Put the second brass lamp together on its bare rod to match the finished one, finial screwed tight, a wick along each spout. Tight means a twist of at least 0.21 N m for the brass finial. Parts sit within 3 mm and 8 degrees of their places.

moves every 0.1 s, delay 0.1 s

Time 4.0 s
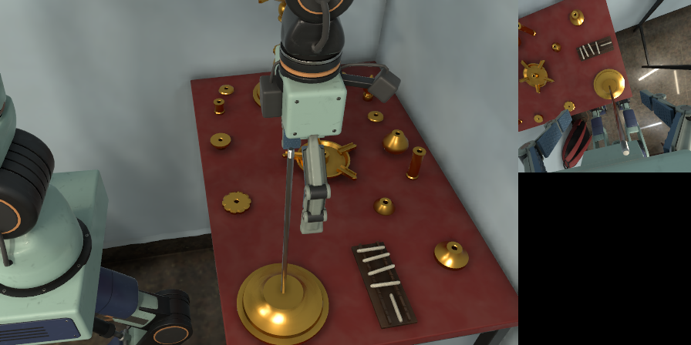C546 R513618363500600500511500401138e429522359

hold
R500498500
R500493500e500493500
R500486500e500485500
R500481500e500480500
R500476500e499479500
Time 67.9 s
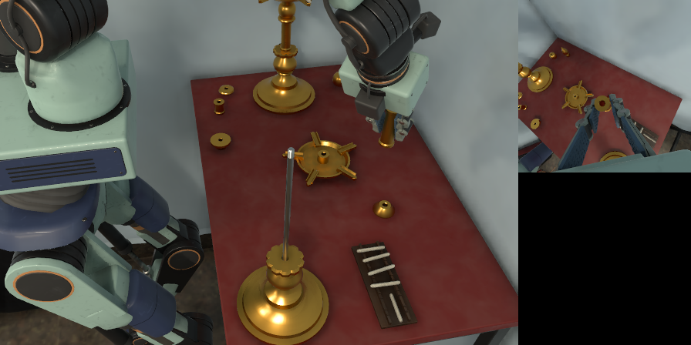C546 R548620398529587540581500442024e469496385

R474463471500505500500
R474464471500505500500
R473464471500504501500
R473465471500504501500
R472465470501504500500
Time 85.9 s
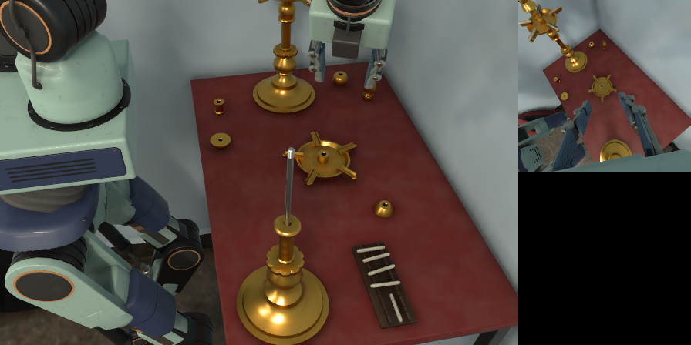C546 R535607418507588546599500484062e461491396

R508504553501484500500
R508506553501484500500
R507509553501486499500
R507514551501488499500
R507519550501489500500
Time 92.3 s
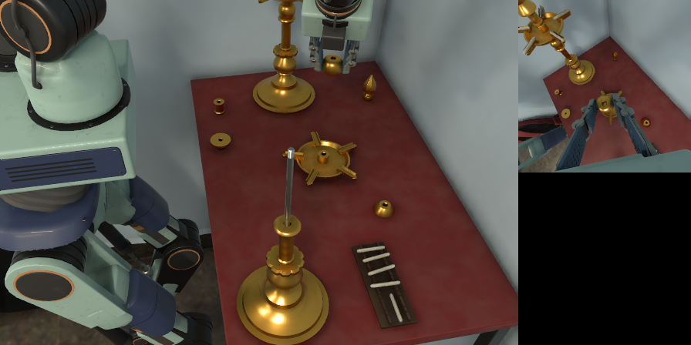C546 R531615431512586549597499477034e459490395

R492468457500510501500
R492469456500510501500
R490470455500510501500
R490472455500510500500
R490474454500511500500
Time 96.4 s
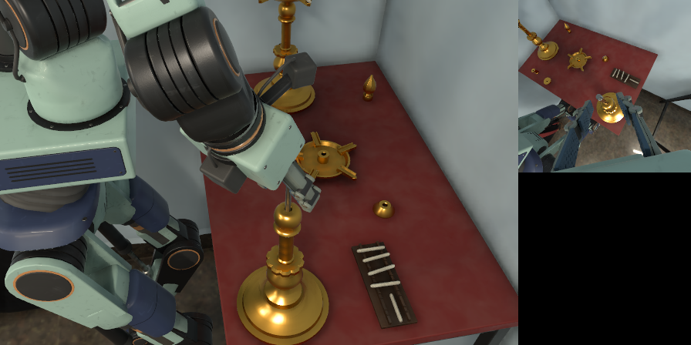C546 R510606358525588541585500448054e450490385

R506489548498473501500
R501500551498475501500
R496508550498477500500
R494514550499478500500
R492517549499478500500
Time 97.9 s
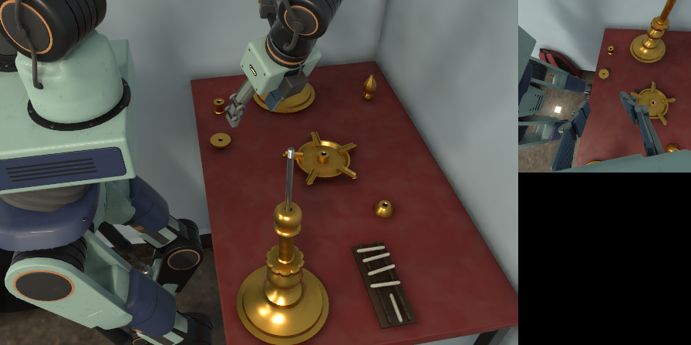C546 R495640429471588537579501561068e479499393

R484537531501491500500
R484538531501490500500
R484537530501490500500
R485537529501491500500
R485535526501491500500
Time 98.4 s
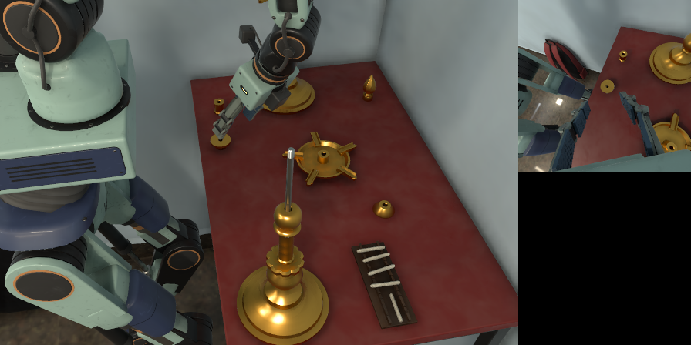C546 R487661446463587532567501575068e500516399

R489527518501492500500
R493518511501494500500
R497510505
hold
hold
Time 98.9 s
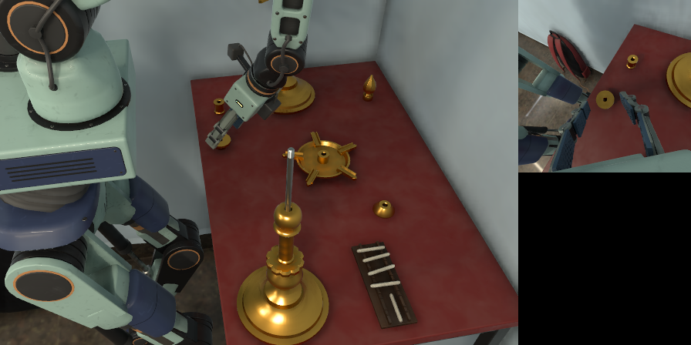C546 R483670452460586530559500580068e508526404

hold
hold
hold
R495508504
R490515507
R492517505
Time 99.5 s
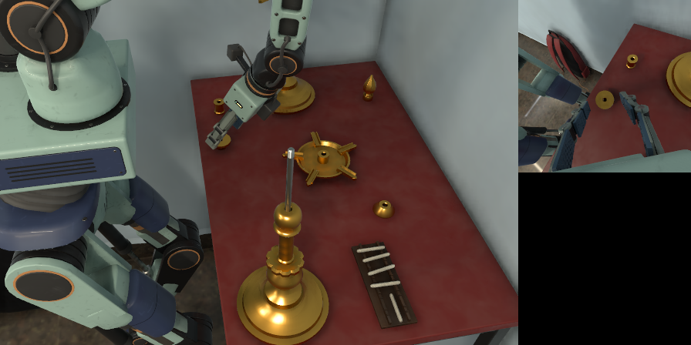C546 R482672453460586530560500580068e510529405

R498514501
R501508500
R500503500
hold
hold
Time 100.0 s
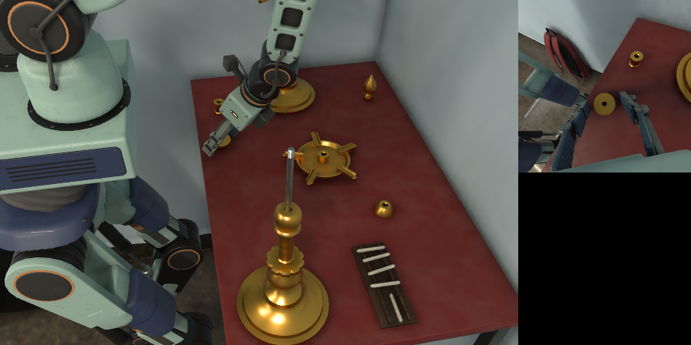C546 R480677454460586530560500580068e512533405

R500499500500500500460
hold
R500500500
hold
hold
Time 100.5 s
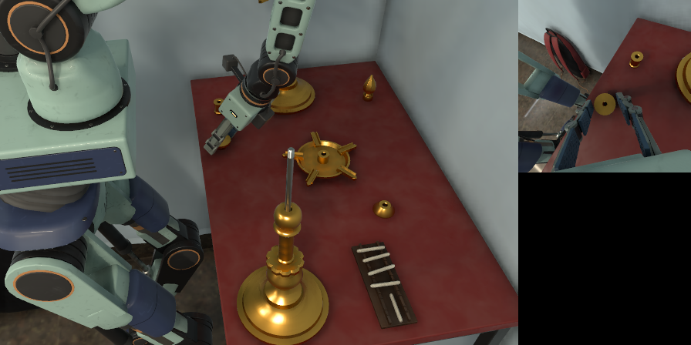C546 R480677454460586530560500580043e512533405

hold
hold
hold
R504483494500504500500
R509465488500508500500e477464484
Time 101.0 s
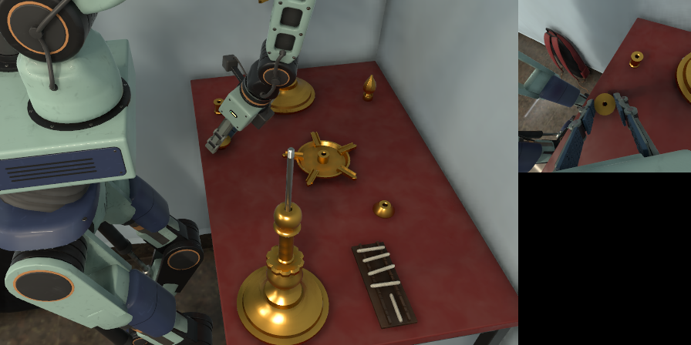C546 R481676454460586530560500580042e511530403

R514456480500510500500e468456478
R517458475500510501500e466460475
R520459471501511502500e464464475
R521460468501512501500
R521462467500512501500
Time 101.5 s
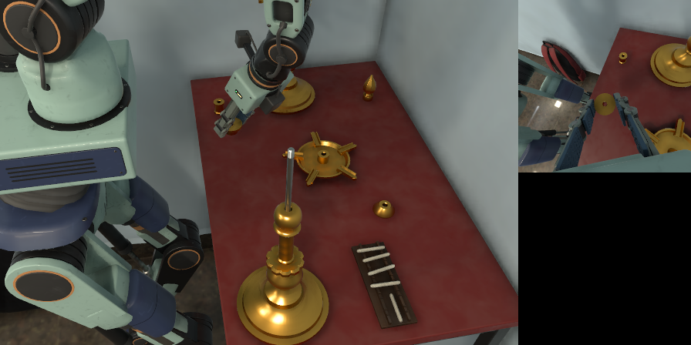C546 R491652439468586539576499565042e491508391

R520463467500513501500
R519463467501515501500
R518462466501517500500
R515465467500518500500
R512467470500519501500
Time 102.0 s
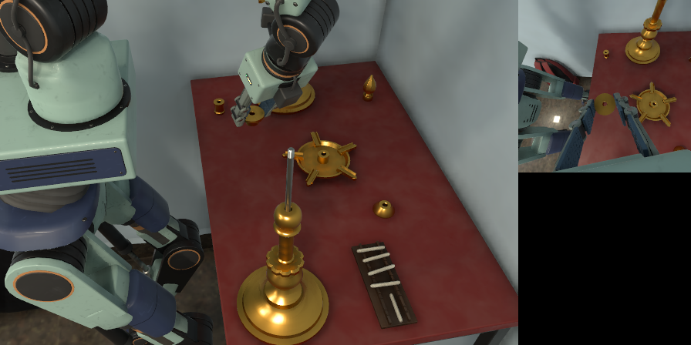C546 R499633422479586546590499543042e469495387

R509469472500519501500
R507470473500518500500
R506469472500518500500
R506469471500518500500
R506468471500519501500
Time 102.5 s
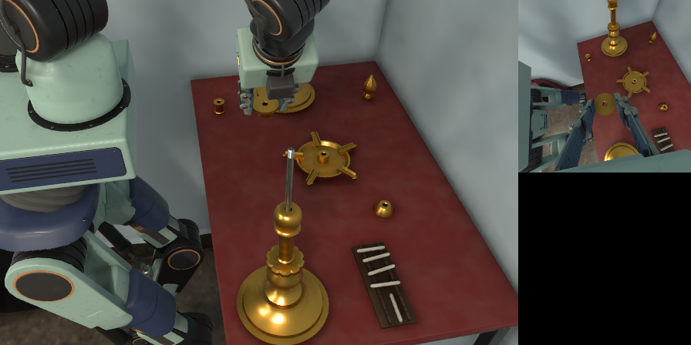C546 R504616407496586551600499509042e451489392

R505468470500519501500
R504468469500518500500
R505468468500518500500
R505469467500519501500
R505470465500519501500
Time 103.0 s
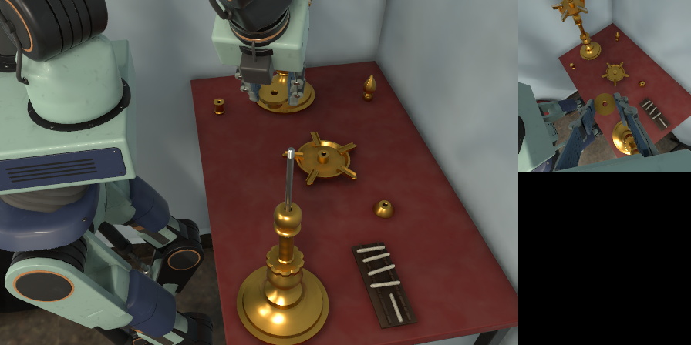C546 R506597388516586548595500469042e439487399

R504473464500518500500
R504477464500518500500
R504482462500519500500
R504488461499518500500
R504494463499518500500
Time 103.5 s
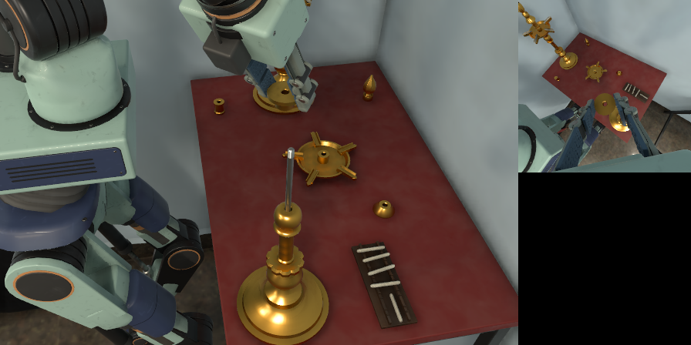C546 R508586369530586541581500441042e436487400

R503499467500517500500
R501502479500512500500
R500502490500508500500
R500501497499505500500
R500500498499503500500
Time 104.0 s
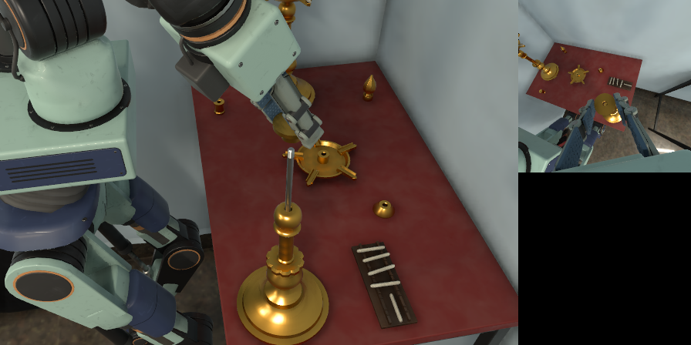C546 R509586357539586532564500423042e436487399

hold
hold
hold
R500507501
R501516501
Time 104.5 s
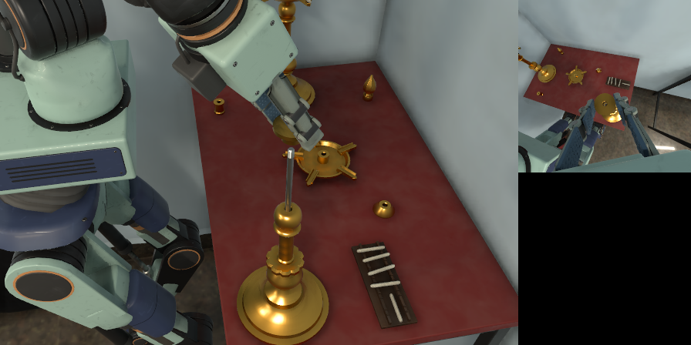C546 R509588357539587532564500423042e436487399

R501521501
R500523500
R500532500
R500541500
R500543500
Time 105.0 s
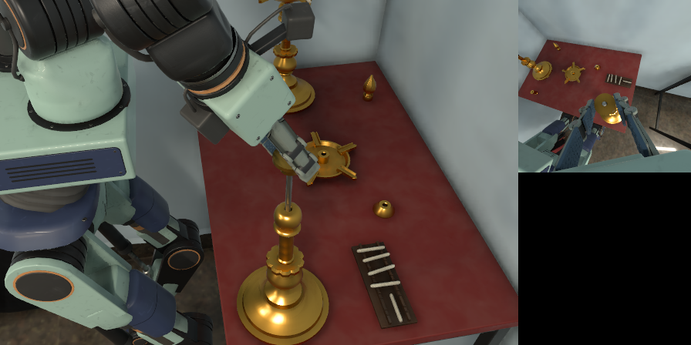C546 R509606357539586532564500423042e443488391

R500538500
R500527500
R500518500499500500518
R500509500
R500502500500500501500
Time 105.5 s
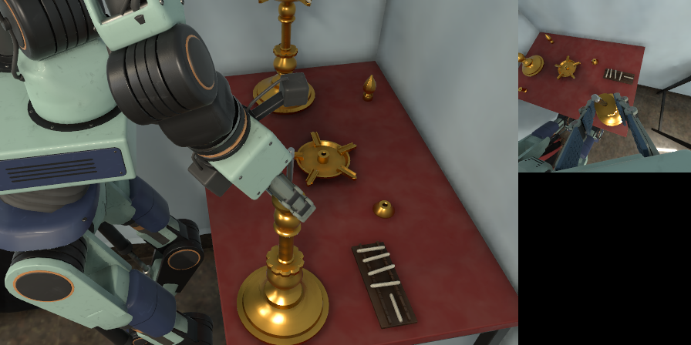C546 R509617357539586532564500423056e449490383

hold
hold
hold
R487489494500498500500
R473478488500495499500
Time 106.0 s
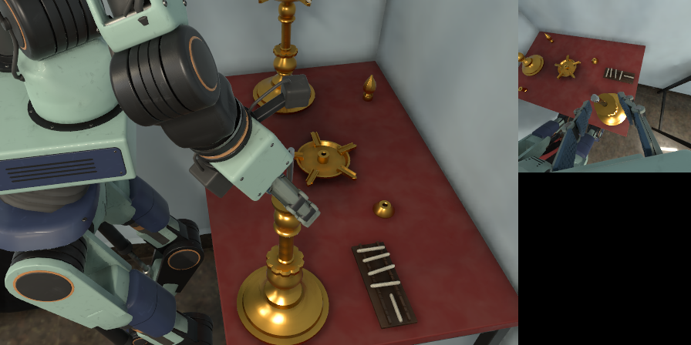C546 R505614355538587533565500424060e448490384

R464472492500491499500
R462473502501488500500
R471479516501485501500
R482485528500482501482
R496494536500481501500
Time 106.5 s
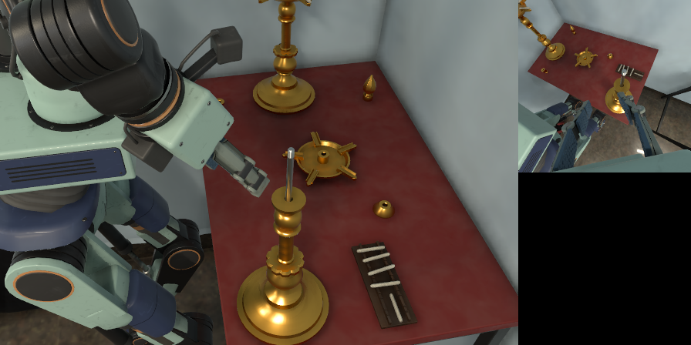C546 R491602362529587541583499444055e439487393

R505501540500481501500
R511506544500481501500
R516509547500482500500
R519513547500484500500
R521516546500485500500
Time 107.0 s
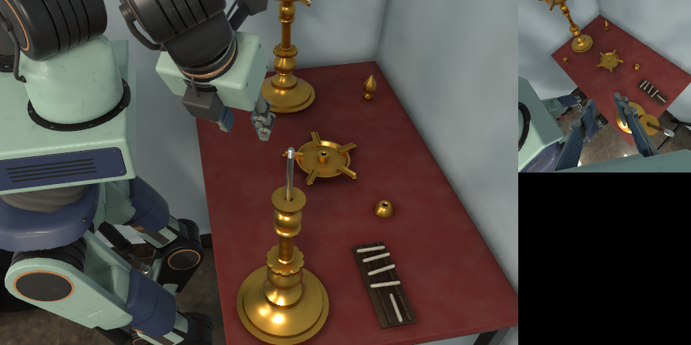C546 R498606384514587547596500471042e440487397

R522519543500488500500
R522522542500490500500
R522526540500492499500
R523528538500494499500
R523531536501495499500e537511485
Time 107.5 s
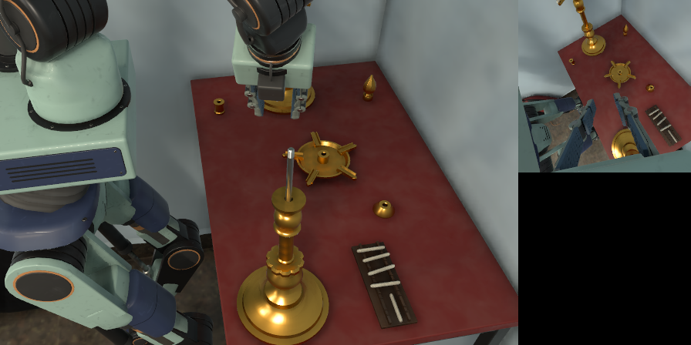C546 R510619406504588548600501490042e454490392

R524534534501496499500e541515484
R523536531501498499500e543519485
R522537528500499499500
R523540526500499499500
R523542525500498499500
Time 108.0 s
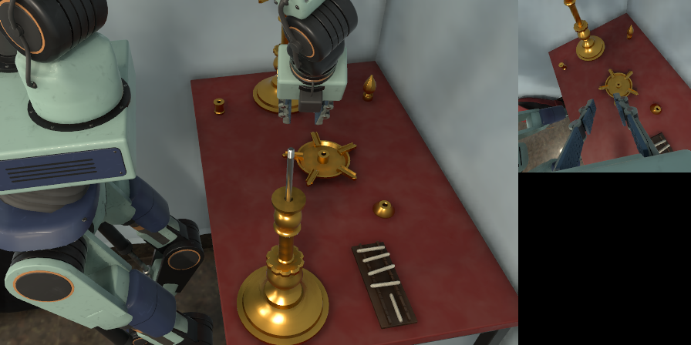C546 R522639423501587549600501497042e478501384

R522543523501498499500
R520543521501498499500
R519543518500498499500
R517542517500498499500
R511533512500498499500
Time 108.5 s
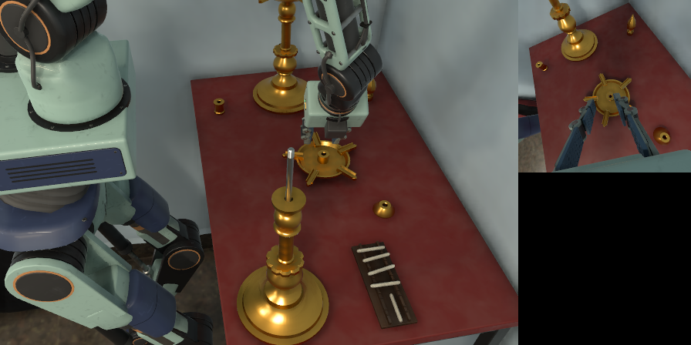C546 R533664436498586550600501503042e501521382

R506524507500498499500
R503511503
R501503501
hold
hold
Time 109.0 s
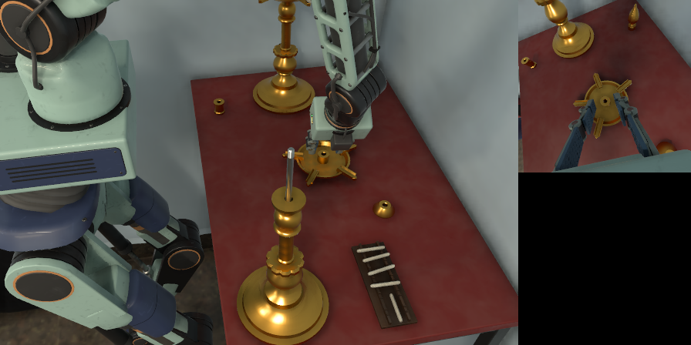C546 R534668437498586550600500504042e505527381

R500509504
R500517509
R499517507
R500513502
R500507500
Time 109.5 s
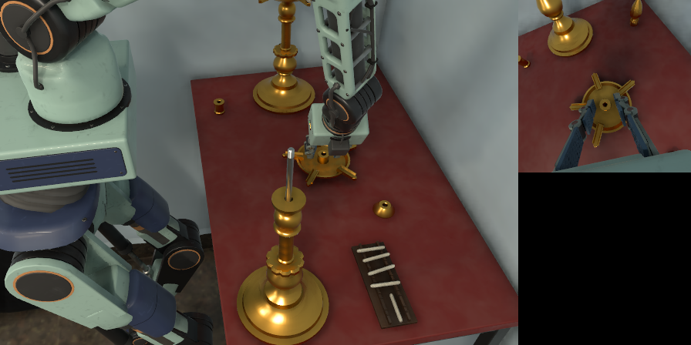C546 R534675440498586550600500504042e509534380

hold
hold
R500500500500500500467
hold
hold
hold
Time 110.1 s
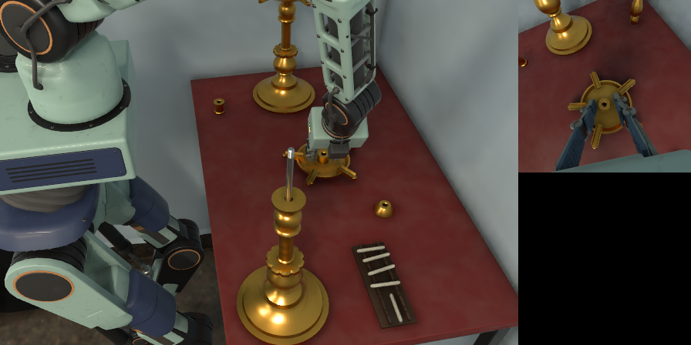C546 R534675440498586550600500504023e509534380

hold
hold
hold
hold
R499483495500502500500e491482503
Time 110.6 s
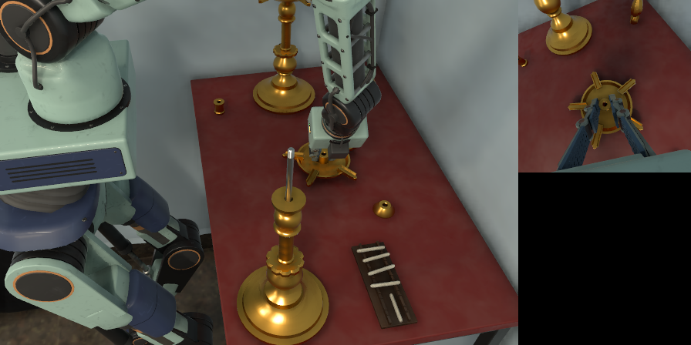C546 R534675440498586550600500504023e509534380

R498466489500503500500
R496455482500504499500
R494453478500505500500
R494452475500505501500
R494453474500505501500
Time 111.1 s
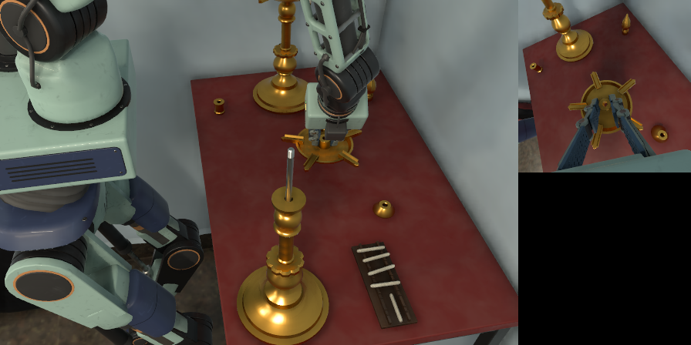C546 R531653430502587550600500496023e494513381

R494455473501505500500
R494456473501505500500
R493455472500506501500e459472512
R493456472500505501500e461476514
R493456472500506500500
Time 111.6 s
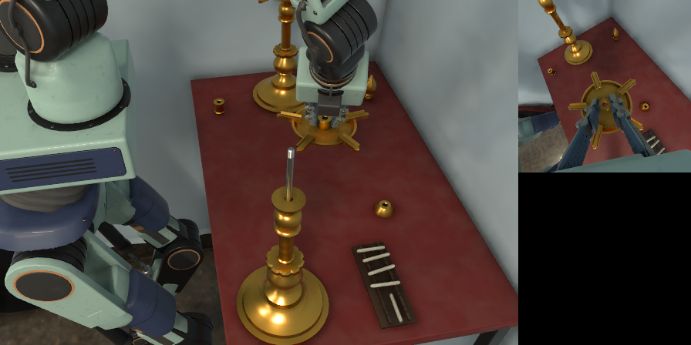C546 R527627413508587549599500484023e471497385

R493457471500506500500
R493457471500506500500
R494457470500507500500
R493457470500509501500
R492457470500511501500
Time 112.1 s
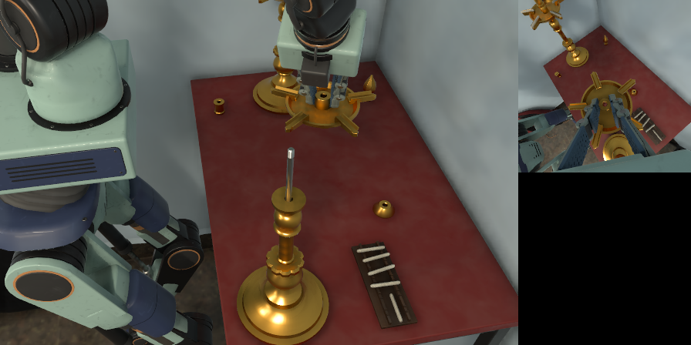C546 R523604398515587547595500469023e451489393

R492458469500513500500
R492460466500515500500
R492463462500516500500
R491469459500516500500
R488479455500517500500
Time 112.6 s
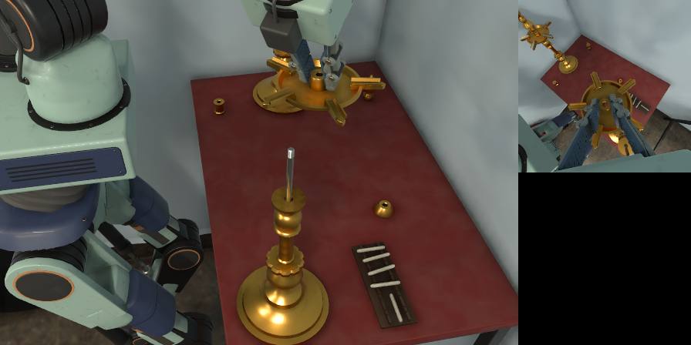C546 R518586380527587541584500446023e437487400

R485488453501518500500
R483495455501517500500
R484498461500516500500
R489500474500512500500
R494500486500507500500
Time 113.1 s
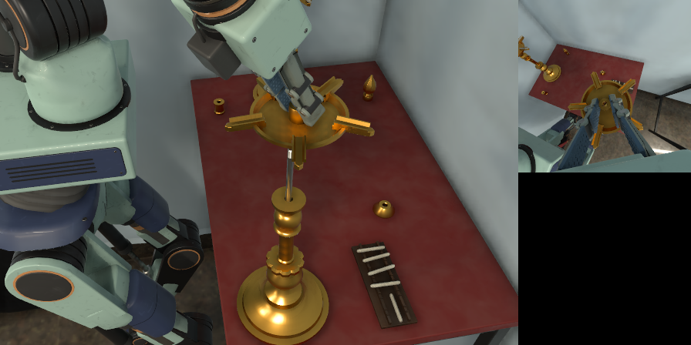C546 R510583358539586532564500423023e435487400

R497500494499504501500
R498499497
R499499499500501500500
hold
hold
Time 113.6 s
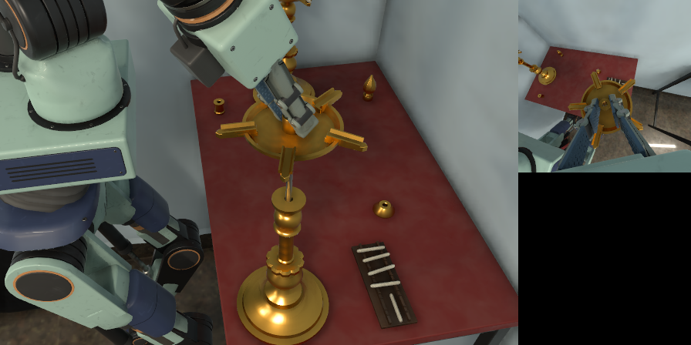C546 R509583357539587531561500421023e434487401

hold
R500509500
R500520500
R500526500
R499530500
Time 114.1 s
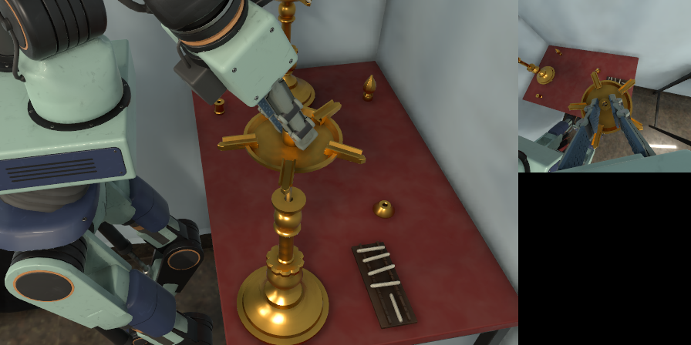C546 R509591357539587531561501421023e437487398

R499538499
R500543499
R500535500
R500523500
R499510500499500500500
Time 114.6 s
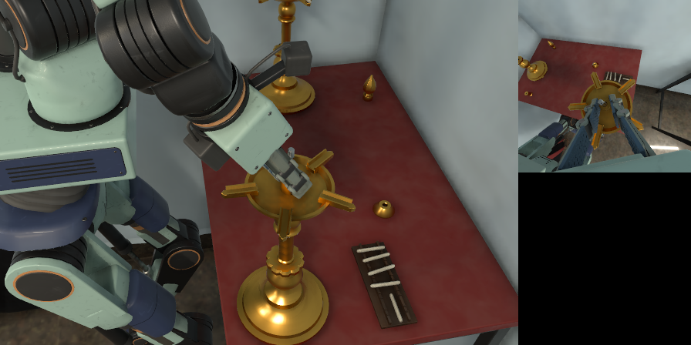C546 R509610357540586531561500421023e445489388

hold
hold
hold
R500501500500500500517
hold
hold
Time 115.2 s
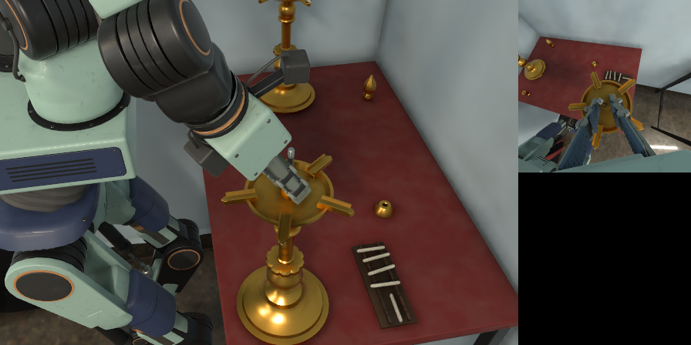C546 R509610357540587531561500421027e446489388

hold
hold
hold
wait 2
R486490494500495500500
R470481491501489500500
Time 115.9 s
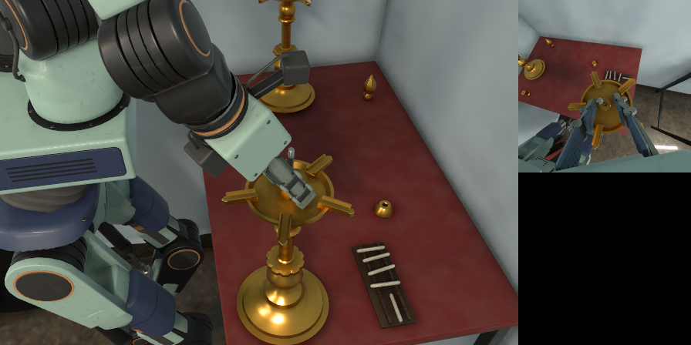C546 R505607355538587532565500424040e445488388

R460478501501481499500
R461482518502474499509
R472489536502470499500
R485495548502469500500
R495499555501469500500
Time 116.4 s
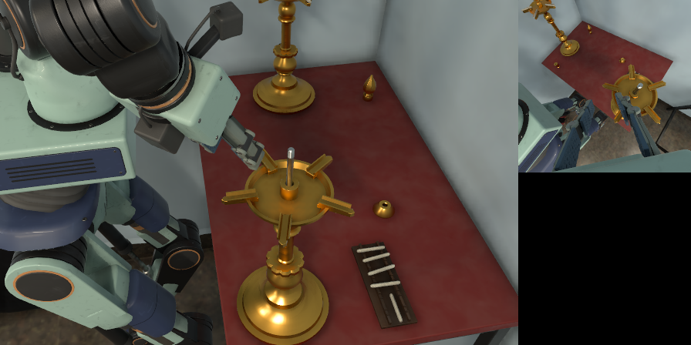C546 R491601369522585548591499459049e439487394

R501503556501471500500
R505507555501472501500
R508510552500474501500
R508514551500476500500
R508519551500476499500
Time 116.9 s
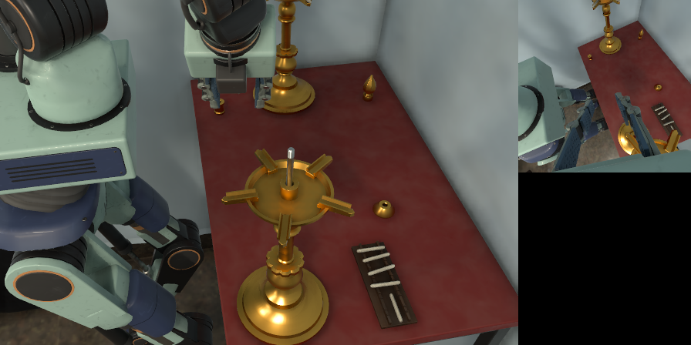C546 R494606401492585551599501514049e442487397

R508523548500478499500
R508526547499480499500
R506529546499482499500
R504532544499484499500e535510493
R502534542499487498500e536512495
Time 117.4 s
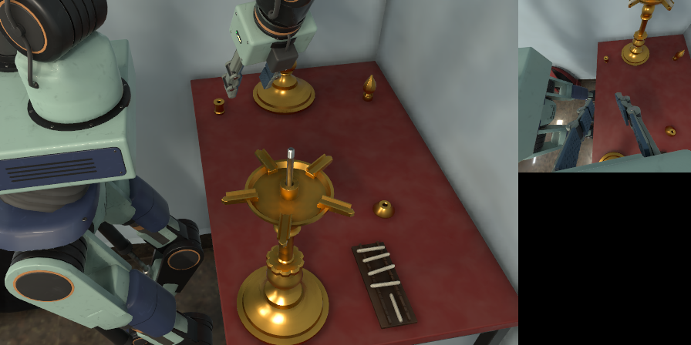C546 R497622426475587543587501549049e459491394

R500534542499490498500
R496534542499493499500
R494534541500495499500
R491534541
R488534542
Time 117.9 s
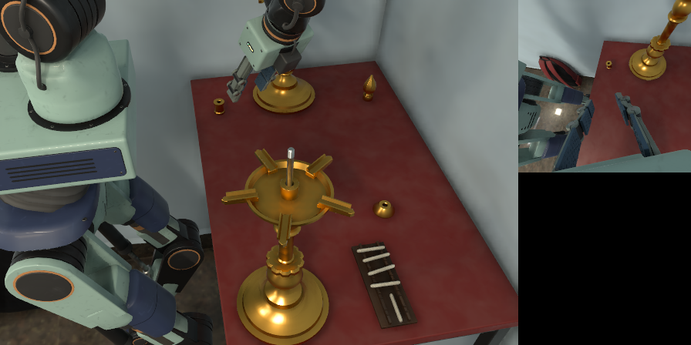C546 R494640448471587539581501558049e480500397

R485533542500502499500
R483532541500503499500
R482532541501505500500
R482532540501505500500
R483531538501505500500
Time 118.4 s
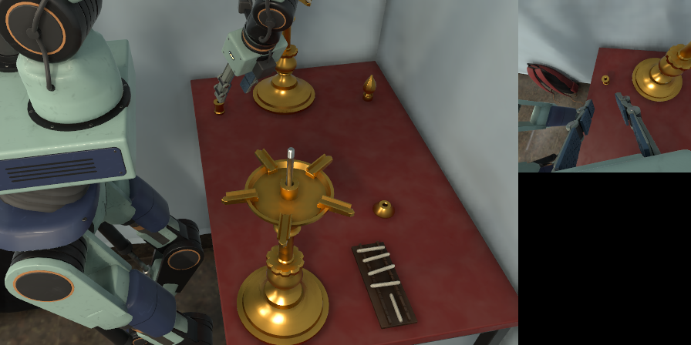C546 R485658471473587541584501554049e499515405

R482530535501504500500
R486525525
R492519516
R497510508501500499500
hold
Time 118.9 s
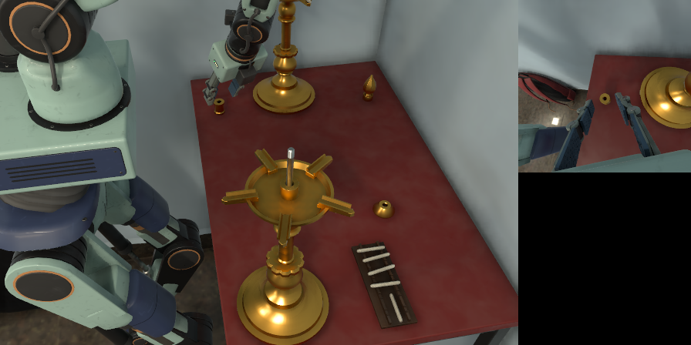C546 R480668481474587543585500552049e510530410

hold
R500500499
hold
R498506503
R494516508
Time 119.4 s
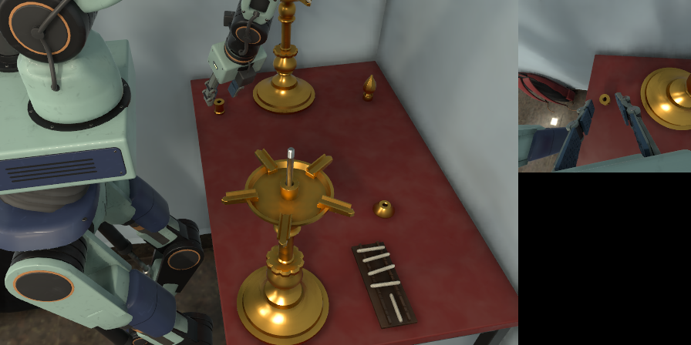C546 R479669481474587543585500552049e511531410

R493522509
R497521505
R500514501
R500506499
hold
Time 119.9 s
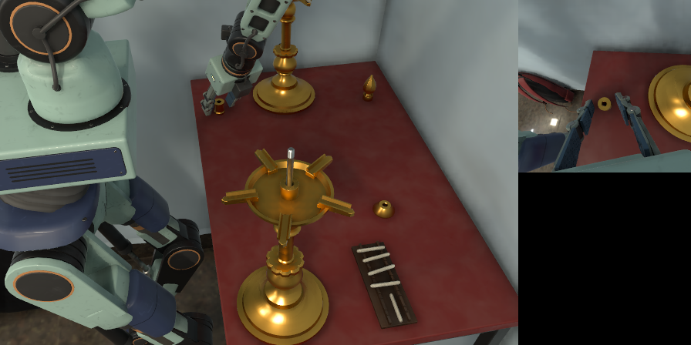C546 R478677484474586543585500552049e516542411

R500500500
hold
hold
R500500500500500500460
hold
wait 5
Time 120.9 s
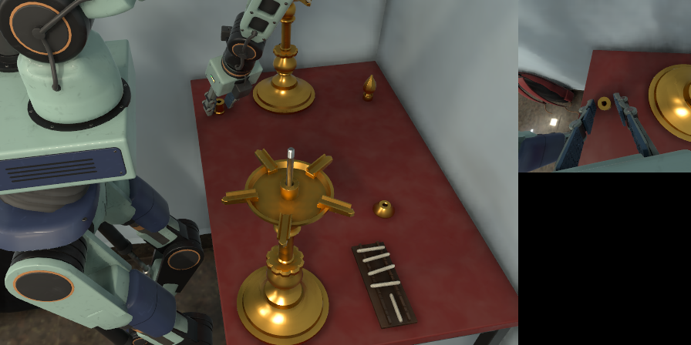C546 R478677484474587543585500552029e516542411

hold
hold
hold
hold
hold
R505483493500502500500
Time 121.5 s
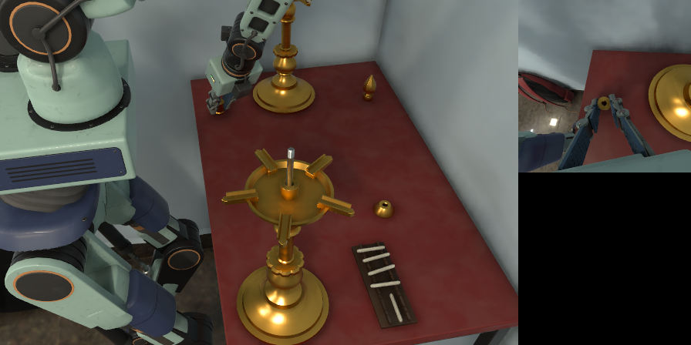C546 R478677484474587543585500552022e516542411

R511467485500503500500
R516462477500502501500
R521463471500501501500e469452482
R523466467500501501500e467456483
R524467465e466460483
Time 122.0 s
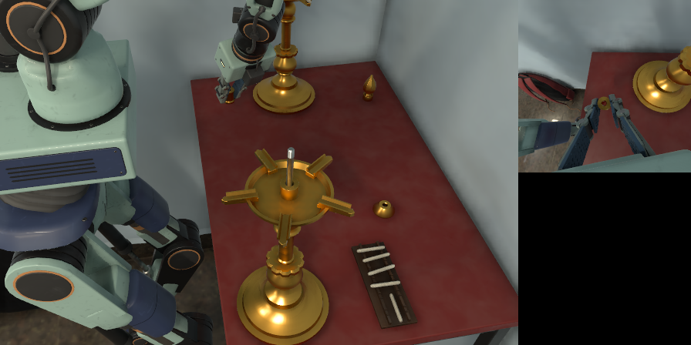C546 R487658470476586544587500549022e502518401

R523469464500501500500e467467484
R523470462500502501500e467471486
R522471461500503501500e468475487
R522470460500504500500e468477487
R520470459500506500500e467479488
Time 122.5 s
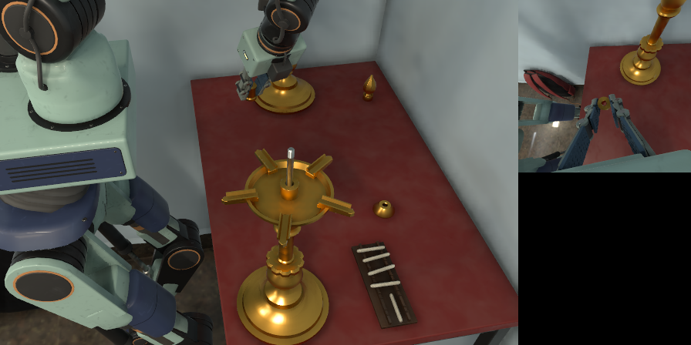C546 R499642449478586545590500544022e484502393

R517470458500508500500
R513470459500510501500
R511469458500513501500
R509468458500515500500
R507466458500517500500
